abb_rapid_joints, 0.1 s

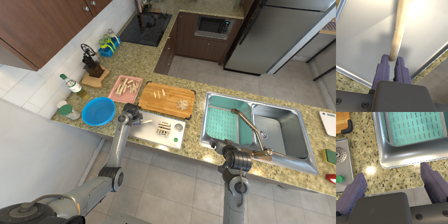R joints -14 5 -5 131 1 -87 5, 429 -231 1161, 50 0 -87, 0 -100 0, 94. L joints 9 1 13 84 -19 -94 -58, 481 314 998, 1 0 -100, -90 -44 -1, 13. Torso joints 781. Base. Head 15 63. Camera 221 16 1814, 44 12 -89, 26 -97 0
T_ROB_R: MoveAbsJ [-13.7,4.5,-4.8,130.7,1.3,-86.9,5.1], vmax, fine, tool0;
T_ROB_R: g_MoveTo 94.0;
T_ROB_L: MoveAbsJ [9.3,1.0,12.8,84.4,-18.6,-93.5,-57.9], vmax, fine, tool0;
T_ROB_L: g_MoveTo 12.9;
Set_torso [781.2];
Set_base [0.0,0.0,0.0];
Set_head [14.9,62.9];

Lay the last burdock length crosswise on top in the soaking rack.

T_ROB_R: MoveAbsJ [-13.7,4.5,-4.7,130.8,1.3,-86.9,5.1], vmax, fine, tool0;
T_ROB_L: MoveAbsJ [8.3,-1.3,9.0,87.1,-25.6,-95.8,-64.9], vmax, fine, tool0;
T_ROB_L: g_MoveTo 10.9;
Set_base [0.0,0.1,0.0];
